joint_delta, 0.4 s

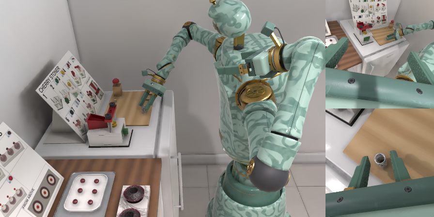R joints 108 71 -118 133 -145 41 35, 480 -205 48, 56 44 -71, 62 -79 -1, 38. L joints 83 74 36 131 -84 123 -3, 188 285 455, 66 -68 -33, -72 -70 1, 110. Torso joints 255. Base. Camera 403 1105 831, -1 -85 -53, -100 5 -7

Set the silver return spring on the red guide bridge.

R484491504491483494514500 B500500500
